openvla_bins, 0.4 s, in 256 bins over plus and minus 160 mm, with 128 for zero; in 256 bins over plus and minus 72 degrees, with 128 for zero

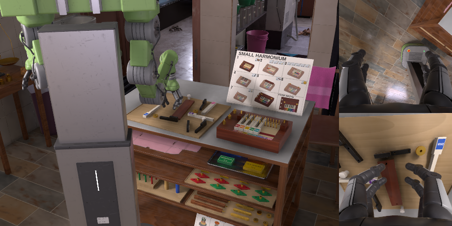R 7 -43 1979, 4 89 45, -85 -20 48, 44, tips 18 -30 146, 18 30 147, -18 30 146, -18 -30 147. L -643 -134 1876, 3 89 45, 100 -4 0, 126, tips 18 74 147, 18 -74 147, -18 -74 147, -18 74 147. Base. Camera 1715, -4 -89 -45

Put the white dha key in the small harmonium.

62 122 168 128 128 128 88 128 128 128 128 128 128 128 128 128 128 128 128 128 128 128 128 128 128 255 128 128 128 128 128 128 128 128 128 128 128 128 128 128 128
